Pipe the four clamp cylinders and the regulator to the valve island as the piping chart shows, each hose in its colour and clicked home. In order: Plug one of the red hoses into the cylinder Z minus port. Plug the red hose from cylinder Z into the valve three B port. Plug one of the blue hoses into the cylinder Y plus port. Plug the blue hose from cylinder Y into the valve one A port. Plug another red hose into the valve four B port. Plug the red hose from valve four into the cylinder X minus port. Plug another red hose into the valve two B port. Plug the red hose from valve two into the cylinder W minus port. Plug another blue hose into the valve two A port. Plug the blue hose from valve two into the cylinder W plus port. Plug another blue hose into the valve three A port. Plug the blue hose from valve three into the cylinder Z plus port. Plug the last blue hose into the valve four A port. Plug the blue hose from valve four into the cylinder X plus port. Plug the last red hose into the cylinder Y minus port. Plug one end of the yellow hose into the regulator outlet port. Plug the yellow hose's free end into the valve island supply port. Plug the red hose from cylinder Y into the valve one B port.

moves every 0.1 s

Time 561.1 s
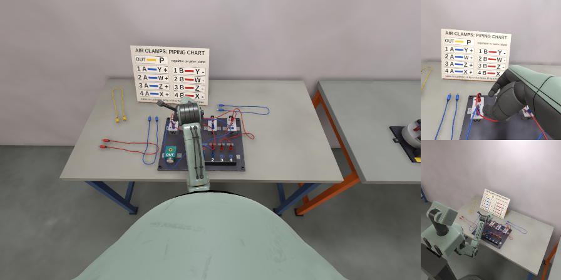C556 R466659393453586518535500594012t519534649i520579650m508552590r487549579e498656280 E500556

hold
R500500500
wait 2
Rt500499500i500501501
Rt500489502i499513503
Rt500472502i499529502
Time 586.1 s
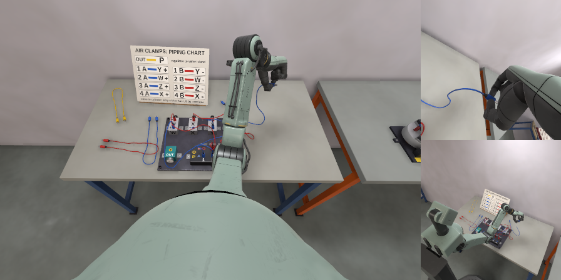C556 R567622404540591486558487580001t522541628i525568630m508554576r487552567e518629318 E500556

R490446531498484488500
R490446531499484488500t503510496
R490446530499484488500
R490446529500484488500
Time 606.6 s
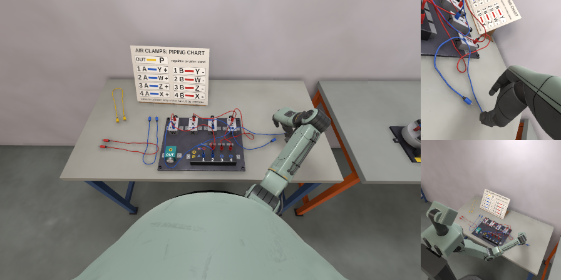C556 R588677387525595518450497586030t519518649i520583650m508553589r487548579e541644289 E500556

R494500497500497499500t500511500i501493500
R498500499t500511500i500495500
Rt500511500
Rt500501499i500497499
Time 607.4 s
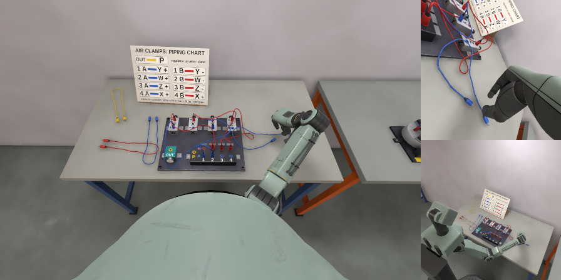C556 R587677386525595518448498586012t520533649i521576650m507553589r487548580e540644289 E500556

hold
R499501500501499499500t500502500
R498503499503500497500
R496507498505500493500
R495512497507500488500
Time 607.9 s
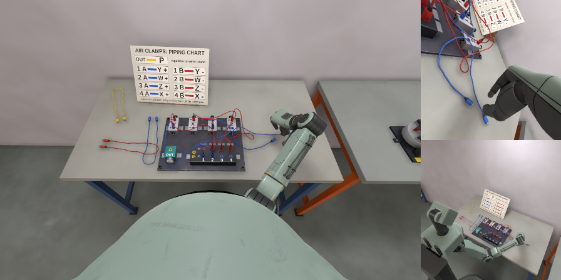C556 R586678386530593522448497585010t520535649i521577651m508553590r487548580e537647286 E500556

R493516496509501484500
R491520495512501480500
R491522495513500478500
R492522495513500479500
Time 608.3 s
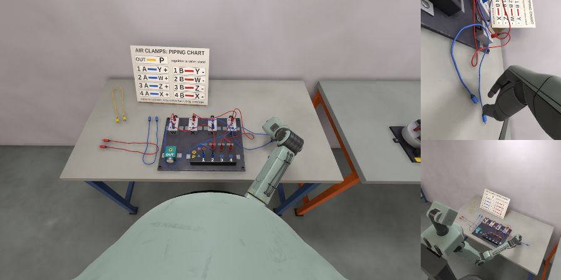C556 R584685385551579533448498585010t520535649i521577651m508553590r487548580e523656272 E500556

R493521496512500481500
R494520496510500484500
R496518497507500488500
R498516499505500492500
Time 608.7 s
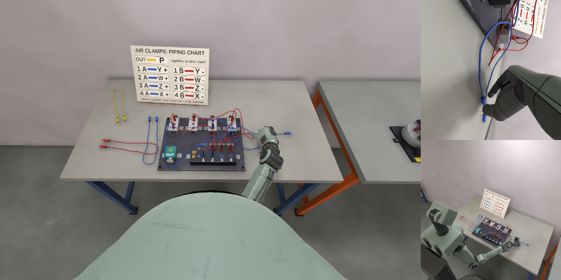C556 R582694384570555545448498585010t520535649i521577651m508553590r487548580e514660261 E500556

R499512500503500495500
R499508499502500498500
R499504499501500499500
R500504499
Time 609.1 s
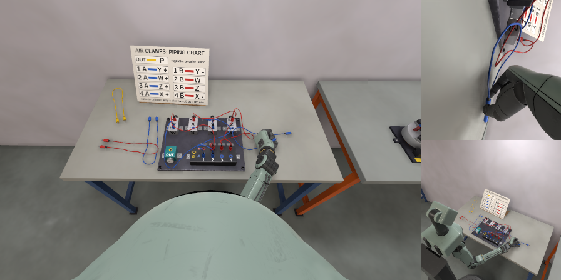C556 R582696384573549547448497585010t519536649i521577651m508553590r487548580e513661260 E500556

Rt501500500i500500499
R500503500
Rt502500500
Rt501503500i500496500
Rt501505500
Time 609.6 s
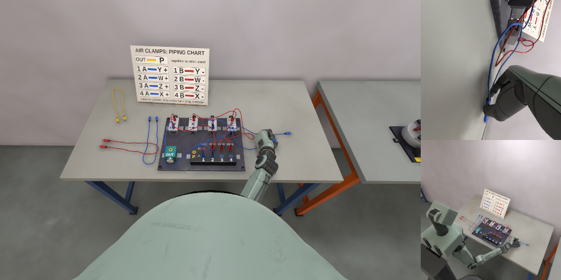C556 R582696384573549547448497585010t518536649i521578650m508553590r487548580e513661260 E500556

hold
Rt501505500i501494500
Rt501504500i501493500
Rt501504500i501493500
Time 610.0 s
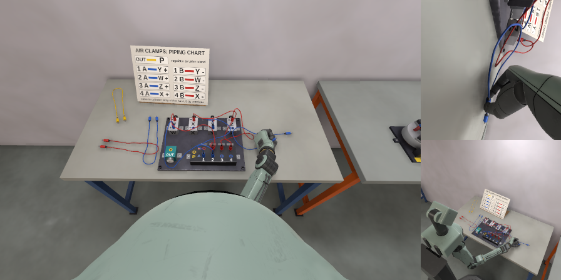C556 R582696384573549547448497585003t519541649i521575651m508553590r487548580e513661260 E500556

Rt500504500i501491499
Rt500504500i501490499
Rt501503499i502491498
Rt502511496i503485495m500500497r500500497
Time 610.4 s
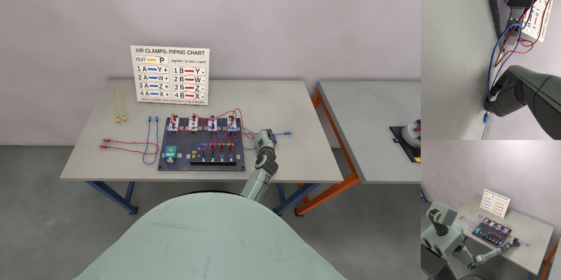C556 R582696384573549547447497585000t519543649i521572652m508553590r487548580e513661260 E500556

Rt503518493i504478491m500499496r500500496
Rt502520492i504476490
Rt502520493m500500496r500500496
Rm500500496
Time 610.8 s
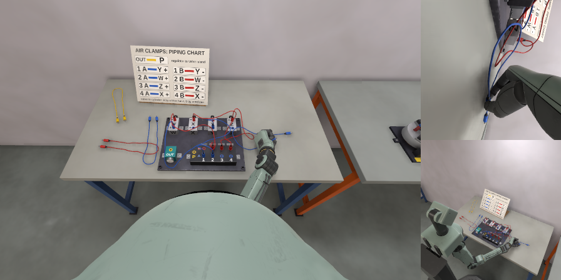C556 R582696384573549547448497585000t519545648i521571651m508552586r487549576e513661260 E500556

R500502499m500500496r500500497
R500498499i504476491m500500496r500500497
R500491500
R501482500t502515495i503482494m500500496r500501497
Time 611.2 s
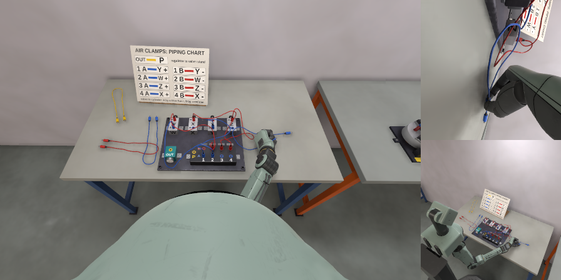C556 R582695384573550547448497585000t519544648i521570651m508553581r487549572e513661259 E500556

R500479500t501509498i502488497r500501497
R500484500t501509497m500500497r500501497
R500491500m500501497r500501498
Rt501511497r500502498
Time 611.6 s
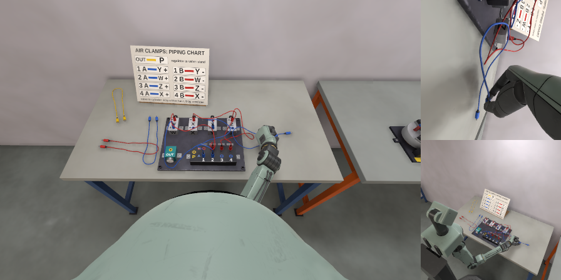C556 R582688384573550547448497585000t519543649i521570651m508553577r487550569e513661260 E500556

hold
R500500500
hold
hold
hold
